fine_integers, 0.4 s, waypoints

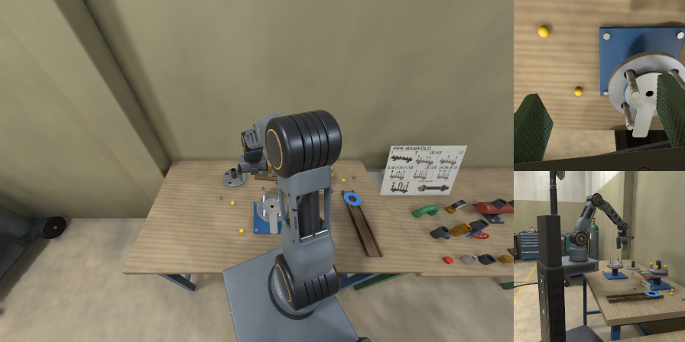R 473 -20 1048, 0 0 -100, -19 -98 0, 94. Base. Head -21 48. Camera 14 138 1610, 63 -24 -74, -36 -93 0
47292,-2028,104815,-31226,2999,39,9400,0,0,0,-3653,8330

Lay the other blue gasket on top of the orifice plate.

33532,-3063,101358,-29643,10300,45,9400,2,0,3,-3653,8329
